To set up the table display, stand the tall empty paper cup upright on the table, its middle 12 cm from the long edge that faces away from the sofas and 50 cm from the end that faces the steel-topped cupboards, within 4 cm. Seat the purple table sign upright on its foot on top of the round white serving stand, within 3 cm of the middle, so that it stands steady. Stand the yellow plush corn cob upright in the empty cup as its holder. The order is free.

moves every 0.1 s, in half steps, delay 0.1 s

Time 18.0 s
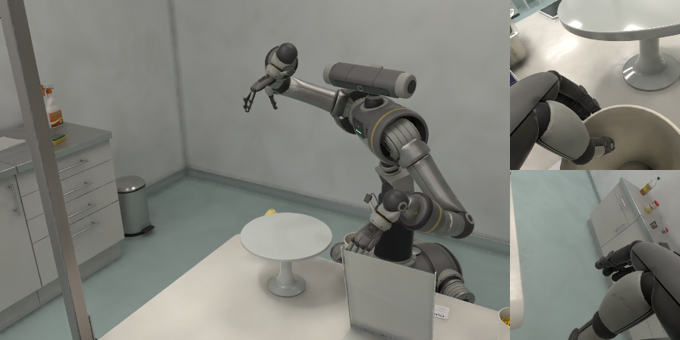C522 R500614662500600500402500481081t513490603i518589604m503590605r489590602l476588586e519609736 L564703567478593529572495569019t513477604i517444605m503445605r490447602l477444592e655699598

Li500501500
Lr500499500
hold
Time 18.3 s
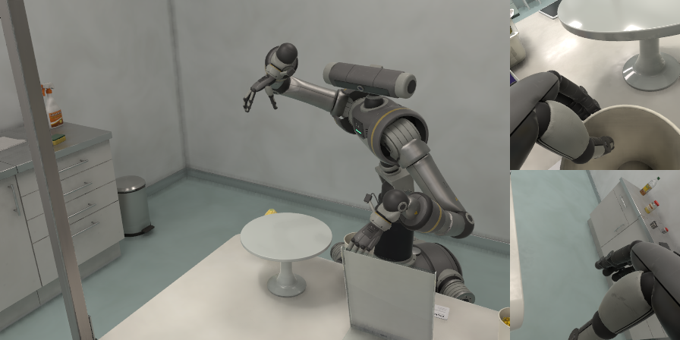C522 R500614662500600500402500481081t513490603i518589604m503590605r489590602l476588586e519609736 L564703567478593529572495569018t512476604i517445605m503445605r490445602l477443591e655699598

hold
L500474497t500502500i500498500m500498500r500498500l500498500
L499446489t500506500i500494500m500494500r500494500l500494500
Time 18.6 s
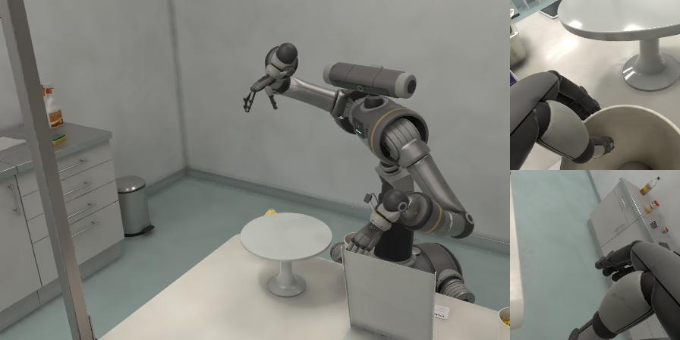C522 R500614662500600500402500481081t513490603i518589604m503590605r489590602l476588586e519609736 L564703567478593530572495569018t512476604i517445605m503445605r490445602l477443591e655699598

L499430470498500496500t500509500i500491500m500491500r500491500l500491500
L499424449499498492500t500511500i500490500m500489500r500490500l500492500
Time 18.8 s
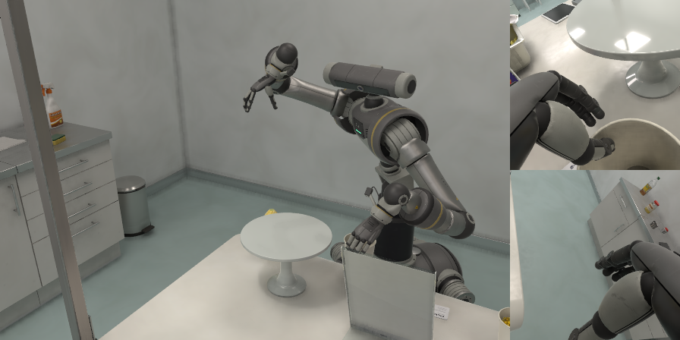C522 R500614662500600500402500481081t513490603i518589604m503590605r489590602l476588586e519609736 L564695565478593529572495569025t512479604i518442605m503442605r490441602l477440591e654697594

L499424436501498493500t500511500i500489500m500489500r500489500l500490500
L499426431501498493500t500512500i500489500m500489500r500489500l500489500
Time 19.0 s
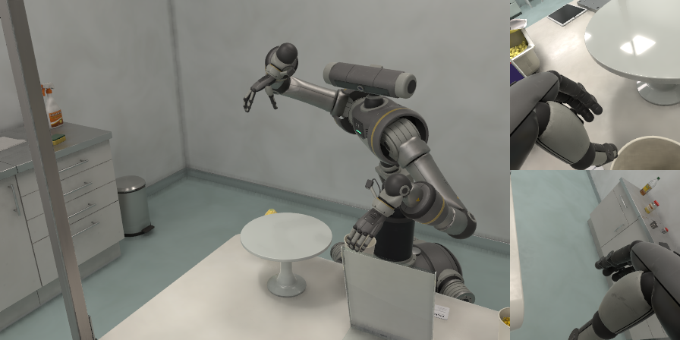C522 R500614662500600500402500481081t513490603i518589604m503590605r489590602l476588586e519609736 L564687559481594529571493570038t512486604i518435605m503435606r489435602l477434592e651692585

L500430429t500512500i500489500m500489500r500489500l499489499
L498432428500498494500t500511500i500490500m500490500r500490500l500491498
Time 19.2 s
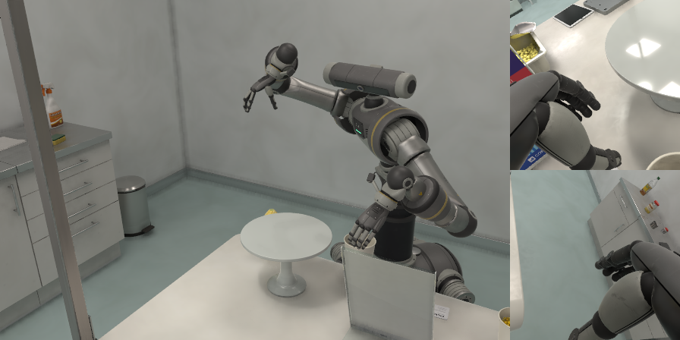C522 R500614662500600500402500481081t513490603i518589604m503590605r489590602l476588586e519609736 L564678551483594529570491570053t512493605i518428605m503428606r489427603l477425592e647686578

L498434425501498493500
L498436425501498493500l500497499
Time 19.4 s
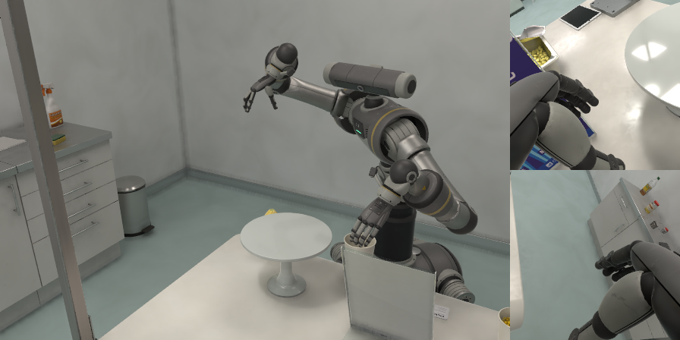C522 R500614662500600500402500481081t513490603i518589604m503590605r489590602l476588586e519609736 L564671543485594529570489571066t512500605i518421606m503422606r489421603l477421590e644680572

L499436423498498493500
L498436422498500493500
